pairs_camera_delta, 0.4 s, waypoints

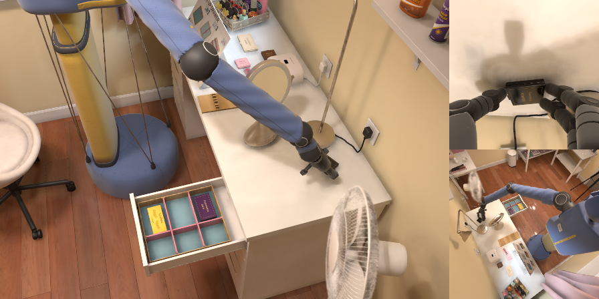R 408 64 1756, 41 22 88, -57 -70 44, 64, tips 0 -43 176, 15 47 178, -15 40 178. Base. Camera 1558, 2 -63 -77

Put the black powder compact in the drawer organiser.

position x=-11 y=-14 z=-27 rotation rx=-1.4 ry=+1.2 rz=+6.3 grip=-29 thumb thumb_x=+0 thumb_y=+25 thumb_z=-6 index index_x=+0 index_y=-22 index_z=-3 middle middle_x=+0 middle_y=-19 middle_z=-4 | base forward=+0 left=+0 turn_left=+0.0
